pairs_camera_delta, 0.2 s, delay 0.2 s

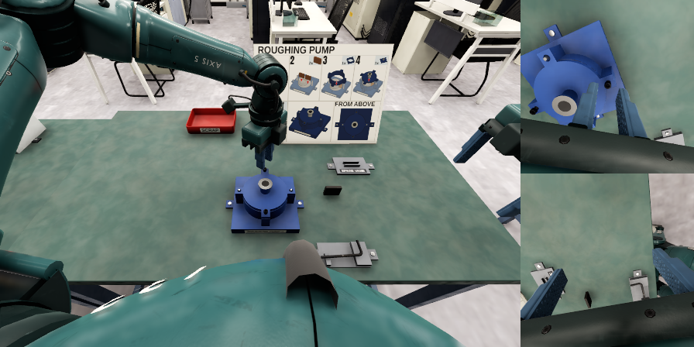R 397 14 376, 0 66 76, 0 76 -66, 110. L 11 -35 534, 0 67 74, 57 -61 55, 24. Base. Head 10 49. Camera 487, 0 -66 -75

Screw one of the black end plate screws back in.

R: grip=+1 | L: position x=+0 y=+18 z=+21 rotation rx=+0.0 ry=-20.9 rz=-23.2 grip=-3 | base forward=+0 left=+0 turn_left=+0.0 | head pan=+0.0 tilt=-0.1
